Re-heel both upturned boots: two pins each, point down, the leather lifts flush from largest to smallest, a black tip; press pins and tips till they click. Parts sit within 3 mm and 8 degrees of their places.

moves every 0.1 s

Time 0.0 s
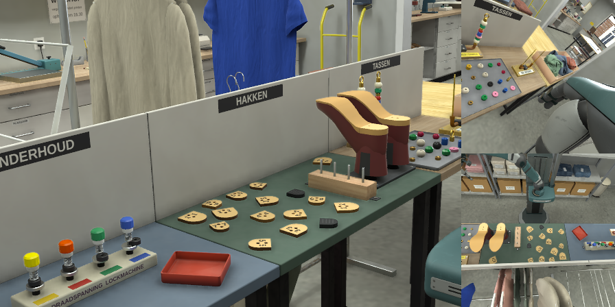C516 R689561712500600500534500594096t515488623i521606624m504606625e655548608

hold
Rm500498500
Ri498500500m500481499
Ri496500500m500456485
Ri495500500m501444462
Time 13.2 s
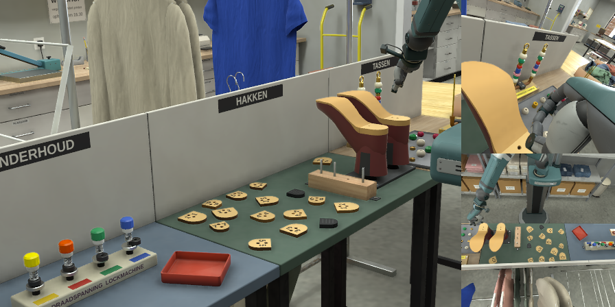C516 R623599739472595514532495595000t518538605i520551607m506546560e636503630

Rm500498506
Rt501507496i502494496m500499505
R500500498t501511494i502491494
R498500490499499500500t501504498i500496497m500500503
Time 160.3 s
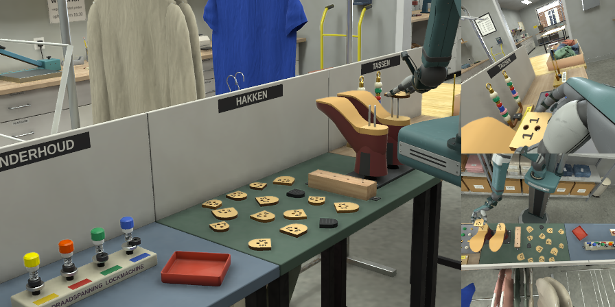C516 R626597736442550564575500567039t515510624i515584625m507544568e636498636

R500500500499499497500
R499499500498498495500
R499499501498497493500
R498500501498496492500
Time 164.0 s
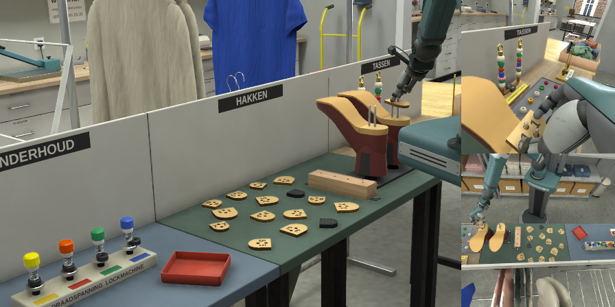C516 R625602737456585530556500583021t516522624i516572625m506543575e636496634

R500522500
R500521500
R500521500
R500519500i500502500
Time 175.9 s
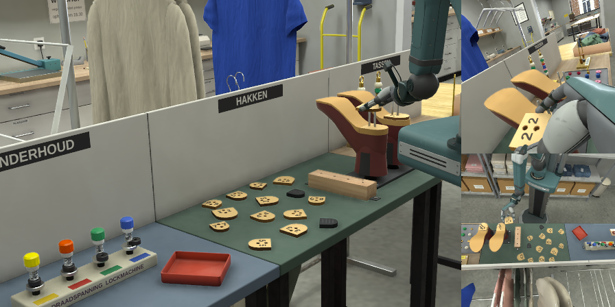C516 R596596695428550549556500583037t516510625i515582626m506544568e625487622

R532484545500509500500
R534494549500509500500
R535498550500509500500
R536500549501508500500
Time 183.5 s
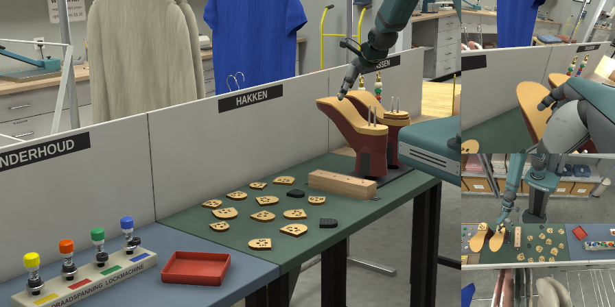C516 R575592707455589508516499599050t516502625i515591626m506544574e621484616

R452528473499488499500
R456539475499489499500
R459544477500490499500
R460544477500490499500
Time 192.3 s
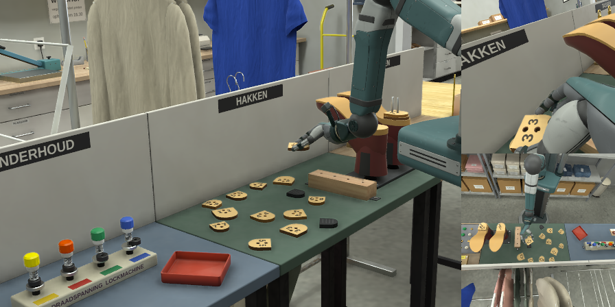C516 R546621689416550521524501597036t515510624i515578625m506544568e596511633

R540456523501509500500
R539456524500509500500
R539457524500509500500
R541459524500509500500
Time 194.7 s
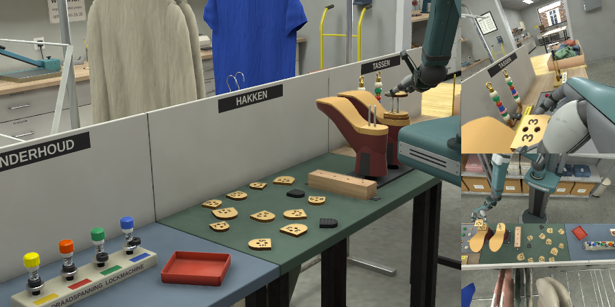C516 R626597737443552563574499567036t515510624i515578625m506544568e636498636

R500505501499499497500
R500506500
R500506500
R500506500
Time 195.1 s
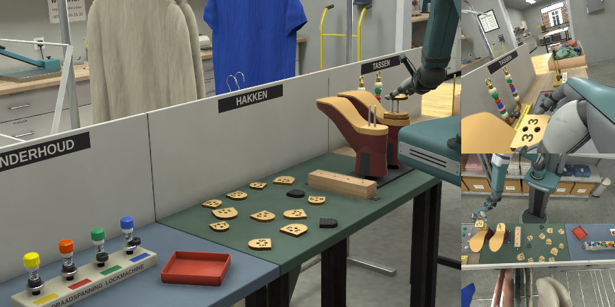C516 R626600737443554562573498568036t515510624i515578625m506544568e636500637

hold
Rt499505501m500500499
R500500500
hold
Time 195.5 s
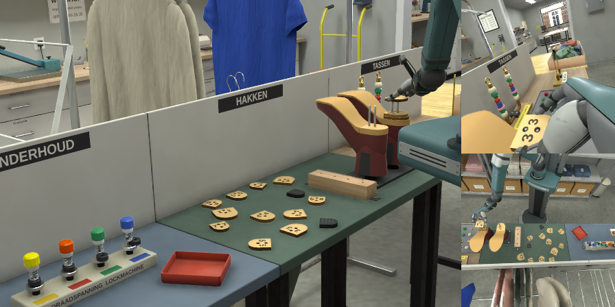C516 R626601737443554562573498568036t515510625i515578625m506544567e636500638

Rt500504500i501496500
R500499500t500501500i500499500
R500497500t500499500i500501500
R500493500t501497500i500503500
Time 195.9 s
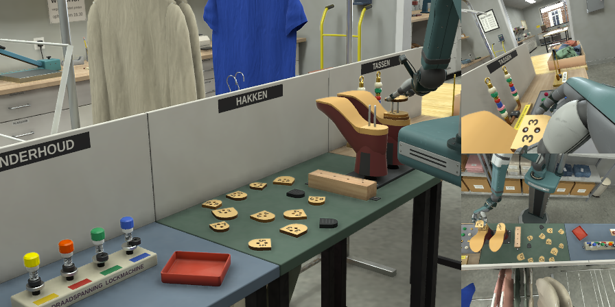C516 R626600737443554562573498568037t514509625i515579625m506543567e637500638

R500488500t501497500i500503500
R500491500t501498500i500505500m500500501
R500497500t500501500m500500504
R500500500i500503500m500500505
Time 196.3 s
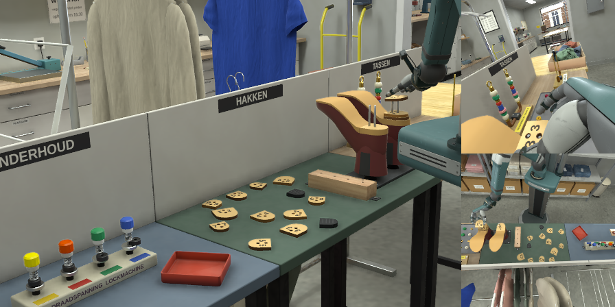C516 R626597737443554562573498568041t515507625i515583625m506543568e637498636

Rm500500505
Rt500504499i500494500m500500504
R500500500498499498500t500510499i500488500
R500499501495498496500t500510500i500488500
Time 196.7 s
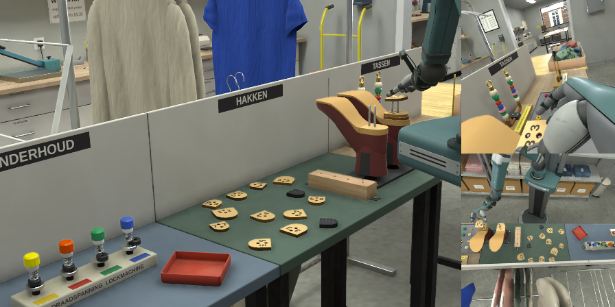C516 R626597737444556561573498569034t515512624i515579625m506543574e637498636

R499498501491496492500t500511500i500495500
R498498501488493488500t500501500i501497500
R498498502486490485500t501512498i502486497m500500498
R498497503486489485500t500502500i500496500m500501500
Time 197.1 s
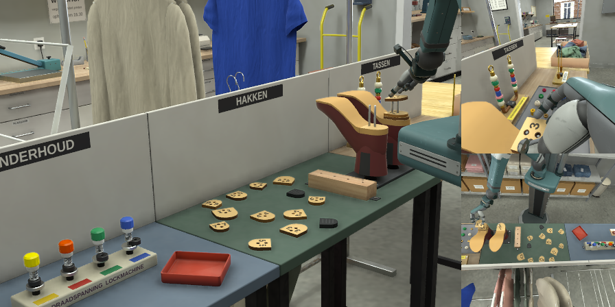C516 R625597737449573545565498576021t515520624i516570625m506543574e636495633

R499498502488490487500t501514497i501487497m500500498
R499500501492492491500t499498501i499507501m500500501
R499506501496496495500i499506501
R500512500
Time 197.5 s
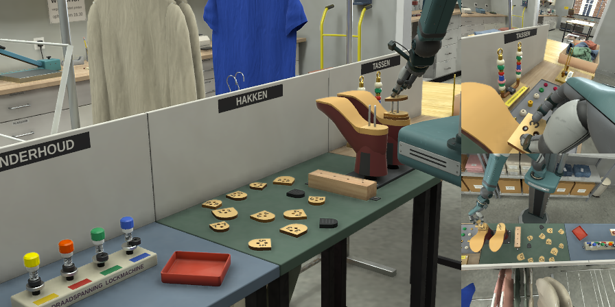C516 R625598737456585530556500583015t515525624i516568625m506543574e636495632

R500516500
R500519500500500500500t500498500i500502500
R500520500t499497500i499502500
R500519500i499503500
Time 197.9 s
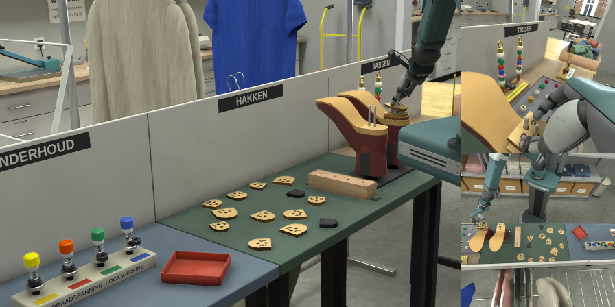C516 R625605737456585529556500583018t516524624i515570625m506543574e636498636

R500516500
R501512499t499498500
R501507499i500502501
hold
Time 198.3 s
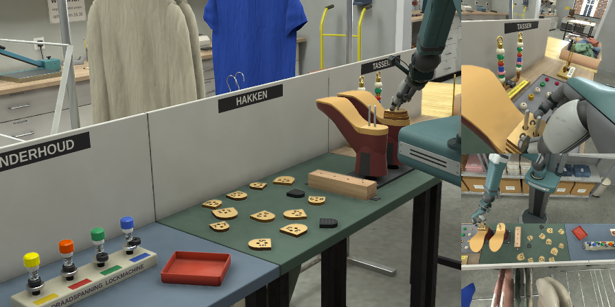C516 R626608737456585530556499583020t517522624i515571625m506543574e636500638

Rt498499500
Rt498504499i500496499m500500499
Rt498506499i500495499m500500498
R499504500t498500500i499501500
R499499499t498487501i499513501m500500501
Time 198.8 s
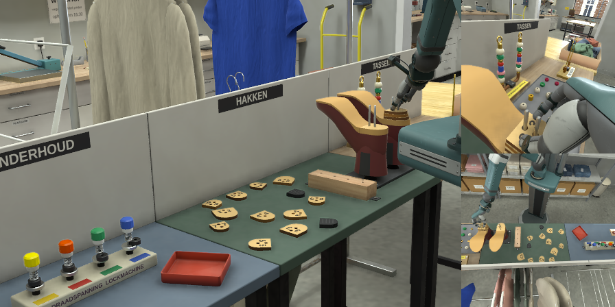C516 R626608737456585530556500583017t517525624i516570625m506543572e636500638

R499490499t498478501i499521501
R499480499t499478500i500522500
R494469495500499500500t500487500i500512499
R486464489500497499500t500495500i500504499
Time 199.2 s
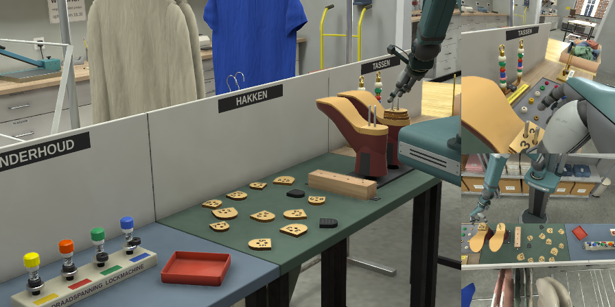C516 R624598736456585529555500584051t515502624i515592625m506543574e636495633

R472472477499493498500t500499500
R460484466498490497500
R454493461498488497500
R452497461498487497500
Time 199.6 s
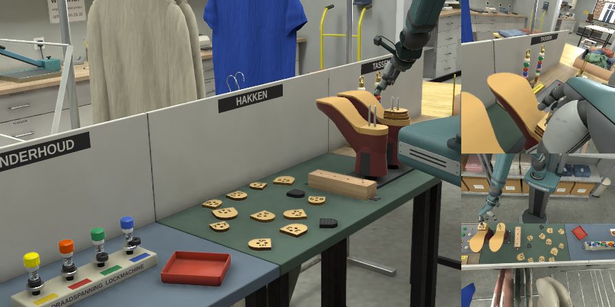C516 R607592721456587521541499591051t515502624i515592625m506543574e631486622

R452501461498486497500
R451505460498486497500
R451507460499486497500
R451509461499485497500
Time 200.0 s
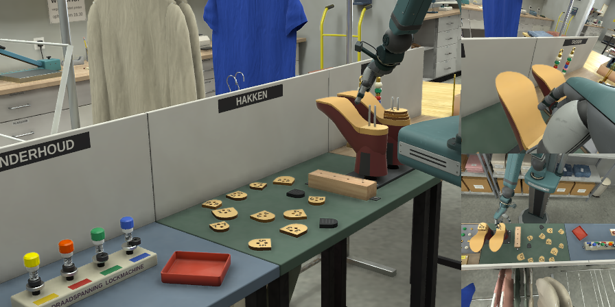C516 R588594704457590510522499598051t515502624i515592625m506543574e626483615

R452515462499485497500
R454523463499486497500
R456529465499486498500
R457532466500486498500
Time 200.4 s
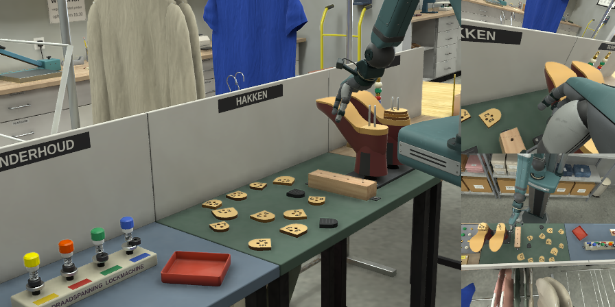C516 R569605689460592500501500600051t515502624i515592625m506543574e618484614

R458533465500486498500
R458533465500486498500
R458533465500486498500
R458533465500486498500
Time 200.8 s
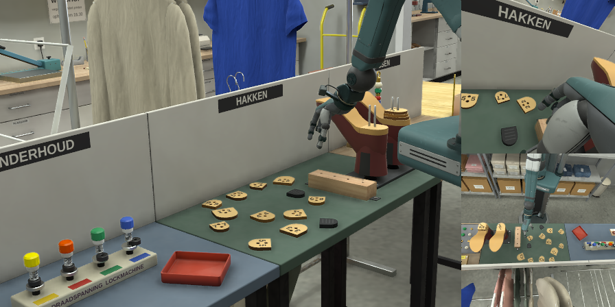C516 R552619674465593493480500598051t515502624i515592625m506543574e605491618

R459533466500486498500
R459533465500486498500
R459532465501487499500
R459532465501487499500
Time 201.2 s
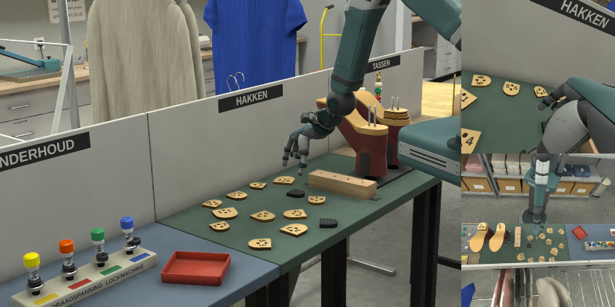C516 R535633659470594487460500592051t515502624i515592625m506543574e591501619

R459533465501487499500
R460533466500488499500
R465533470500490500500
R473531477500492500500
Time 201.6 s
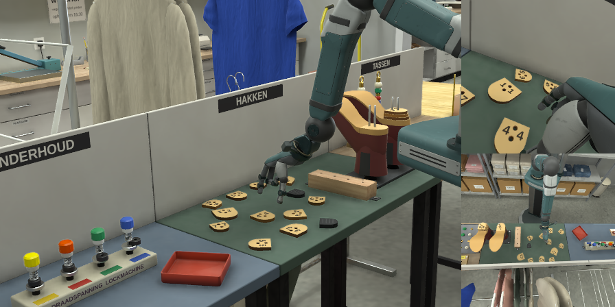C516 R520648646474595483445500584051t515502624i515592625m506543574e577514617

R485525486
R495518494500498500500
R499510499
R500503500
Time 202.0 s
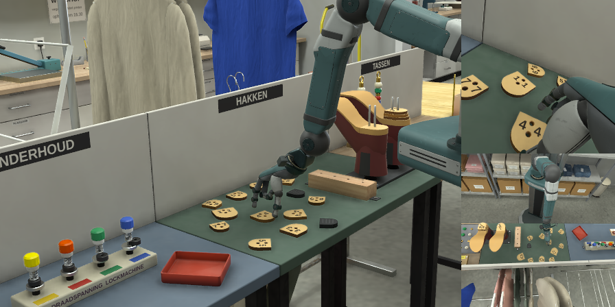C516 R517655644475595482443500582051t515502624i515592625m506543574e572521617

hold
hold
R500504500t500505500i500494500
R499509500
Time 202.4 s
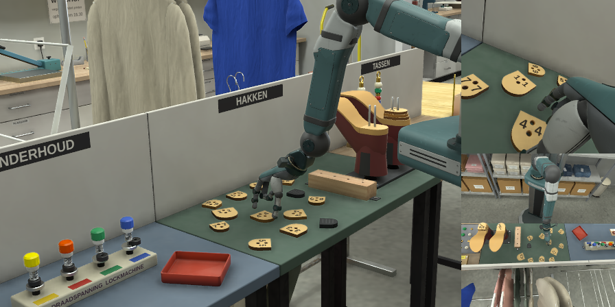C516 R517656644475595482443500582048t515504624i515589625m506543574e572522617

R499509501i500494500
R501508500t500504500i500494500
R501504500t500504500i500494500
Rt500504500i500494500
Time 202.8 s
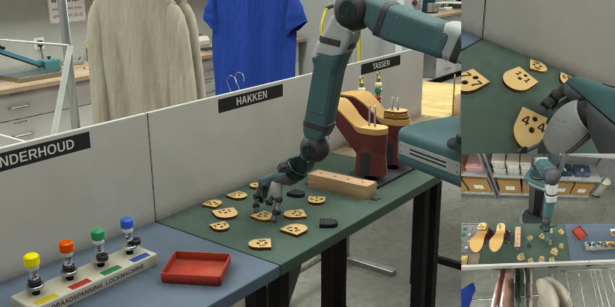C516 R517658644475595482443500582040t515508624i515583625m506543574e571525617

Rt500504500i500495500
Rt500504500i500495500
Rt500501500i500498500
Rt500503500i500497500m500500498
Rm500500497
Rt500504500i500496500m500500497
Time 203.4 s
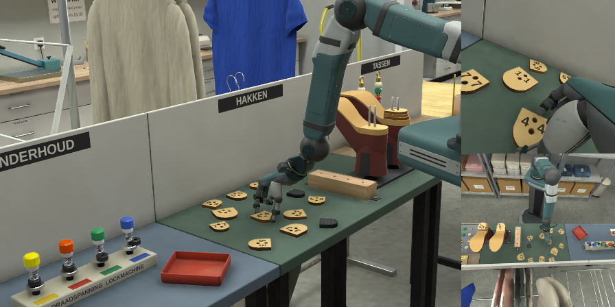C516 R517658644475595482443500582036t515510624i515579625m506543572e571525617

R500500500502497498500m500500497
R499500500504493496500t501504500i501495500m500500497
R498499499506488492500
R497499499509483490500i501496500
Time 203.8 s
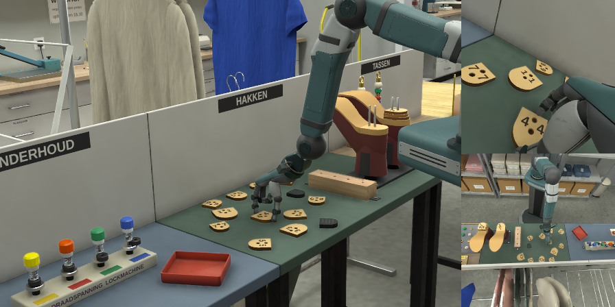C516 R517658644485598486432500574036t515510625i515579626m506544569e571524617

R497500498512479489500
R498500498513477490500
R498500497514476490500
R499500497514476492500
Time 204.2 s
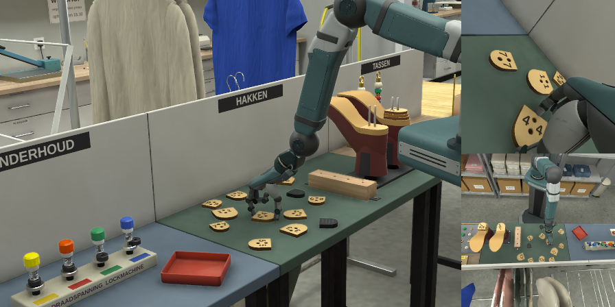C516 R516658643502600504411500546036t516510625i515579626m506543569e570523615

R499500496515477493500
R500501496516477495500
R500501496517477496500
R501501496518478497500
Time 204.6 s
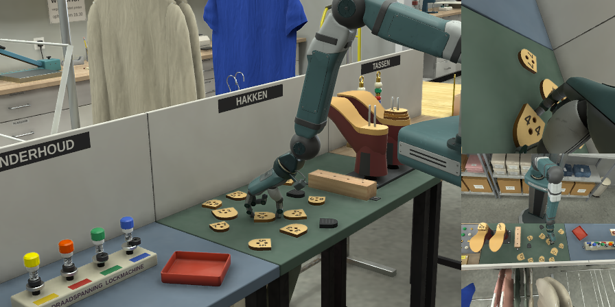C516 R516658643504595530401500513036t516510625i515579626m506543569e569524613

R501501497517481499500
R501501498515485500500
R501501498510490500500
R501501499506494500500
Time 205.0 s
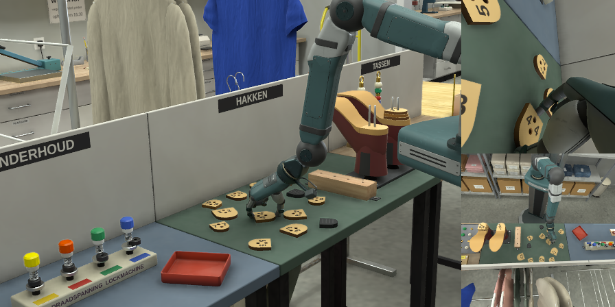C516 R516658643497588547400500493036t516510625i515579626m506543569e568525612

hold
hold
hold
R500500500t500502500i500498500
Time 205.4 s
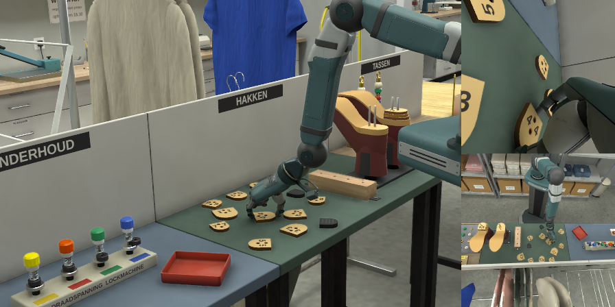C516 R516658643496587549400500492036t516510625i515579626m506543569e568525612

R500498500t501500500i500499500
R500493501498502500500t500498500i500502500
R500489501494505500500t500496500i500504500
R499491502488512500500t499492500i500511500m500500501
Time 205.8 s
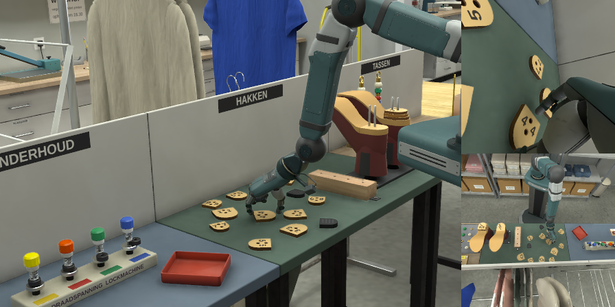C516 R517656643499590543400500498040t516507625i515582626m506543569e569523612

R499496503483517501500t499495500m500500503
R498498504482521502500t500498500i500506500m500500504
R499499503481523503500t500501500m500500504
R500499503482524505500m500500503
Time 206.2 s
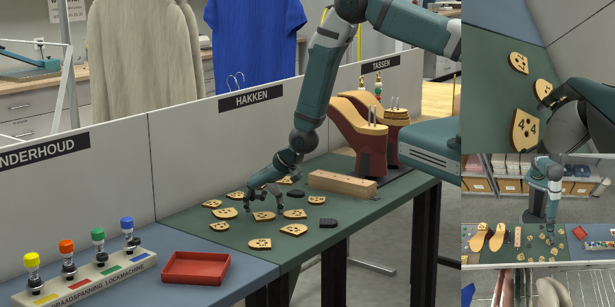C516 R516655643505599516405500530048t515504625i515590626m506543573e570521613

R501500503483524506500
R501500503484524507500
R501500503485524509500
R501500503486524511500
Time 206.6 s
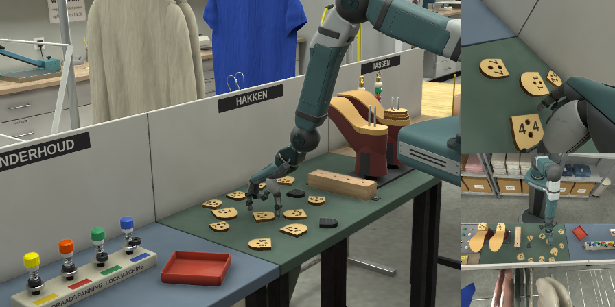C516 R516655643494600493422500562047t515504625i515590626m506543574e571521615

R502500502487524512500
R503501502488523513500
R503501502488523515500
R503501501489522517500
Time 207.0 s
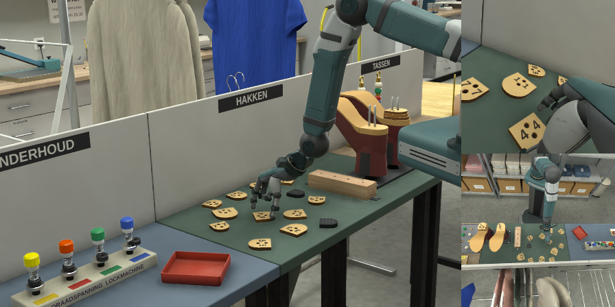C516 R516655643469593481448500585047t515504625i515590626m506543574e572523617

R503502500490520518500
R503502500491518520500
R504502500492517522500
R504503500493515523500
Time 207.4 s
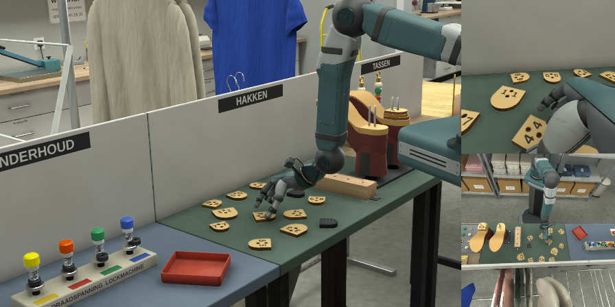C516 R516655643437576482473500596047t515504625i515590626m506543574e570529619

R503503500493513524500
R502503500495510522500
R502502500497507518500
R501502500498504512500
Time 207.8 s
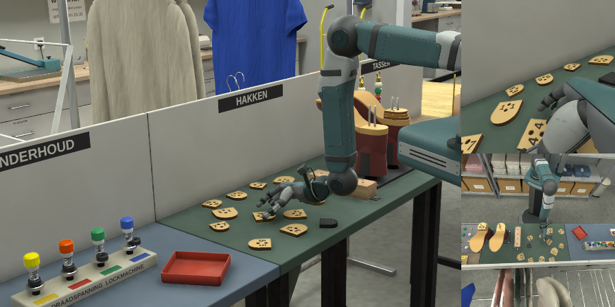C516 R516655643416553488486500599047t515504625i515590626m506543574e567541621

R501501500499502506500
hold
R500500500500500501500
hold
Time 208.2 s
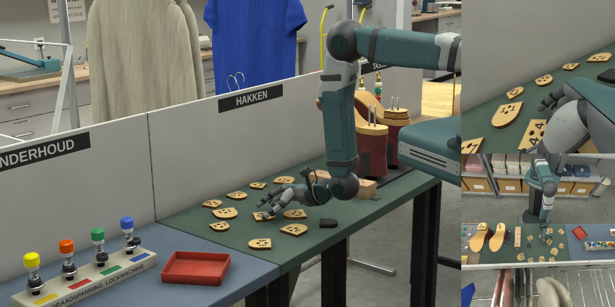C516 R516656643414550489487500599047t515504625i515590626m506543574e567544621

hold
R501504502t500504500i500497500
R502509503500501500500
R502510503
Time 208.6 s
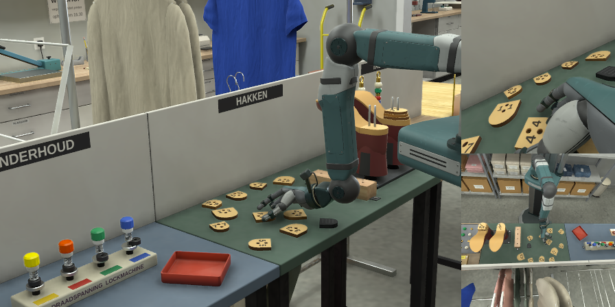C516 R517658644414550489488500599043t515507625i515587626m506543574e567546621

R500508501t500503500i500497500
R500504500t500503500i500497500
Rt500503500i500497500
Rt500503500i500497500
Rt500503500i500496500
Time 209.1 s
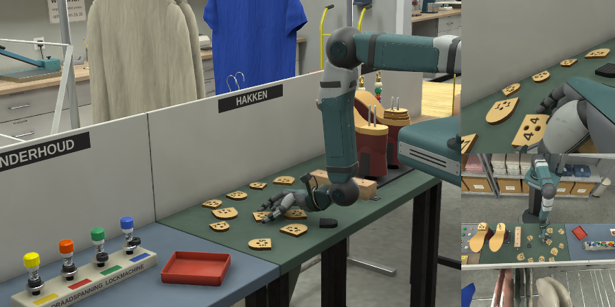C516 R517659644414550489488500599037t516511625i515583626m506543574e567548622

Rt500503500
Rt500503500i500496500
Rt500503500i500495500
Rt500503500
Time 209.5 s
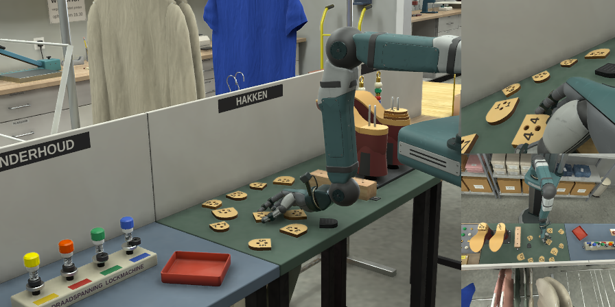C516 R517659644414550489488500599033t516513625i515580626m506543574e567548622

Rt500501500i500498500
Rt500504499i500496499m500500498
Rm500500497
Rt500506499i500495499m500500497
Rm500500497
Rt500505500m500500497
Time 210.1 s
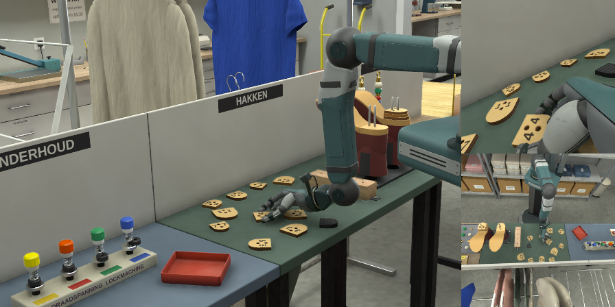C516 R517659644414550489488500599032t515514624i515578625m506543570e567548622

Rm500500497
R500499500
R500497500
R501488500
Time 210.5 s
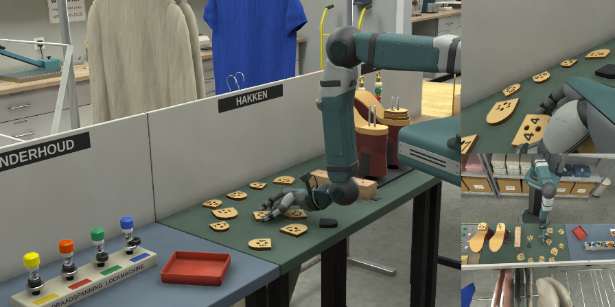C516 R517658644414550489488500599032t515514624i515578625m506543568e567547622

R504478502
R514469511500503500500
R524463521500506500500
R533463528500509500500
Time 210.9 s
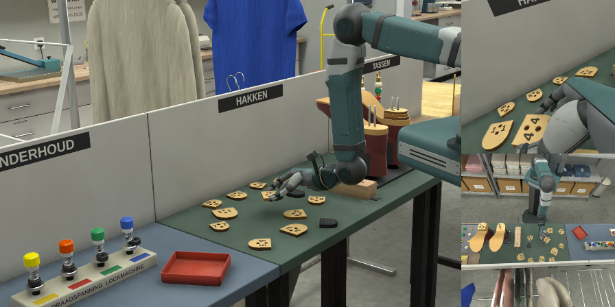C516 R524644651414550495495500600032t515514624i515578625m506543568e572534624

R539465532500511500500
R541466534500511500500
R540467534500511500500
R540467534500512500500
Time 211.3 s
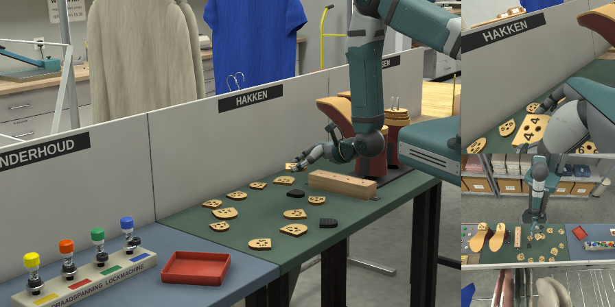C516 R539632663414550508509500600032t515514624i515578625m506543568e584519630

R541467535500512500500
R542467535500512500500
R541467535501512500500
R541467535501512500500
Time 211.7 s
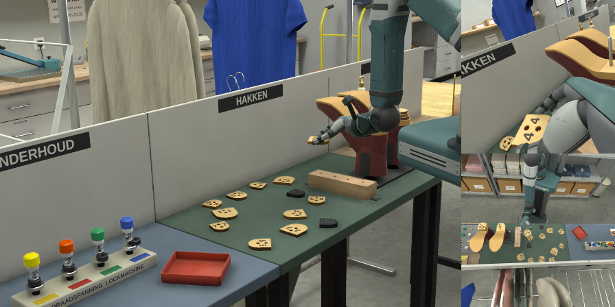C516 R559615681417550525529500596032t515514624i515578625m506543568e600506631

R541468534500512500500
R541467534500512500500
R541467535500511500500
R542468535500511500500
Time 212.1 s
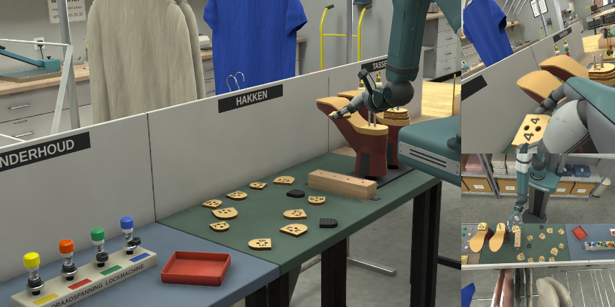C516 R577601695422550538544501590032t515514624i515578625m506543568e614494627

R543470536500511500500
R545475538500511500500
R546482539500511500500
R547491540501511500500
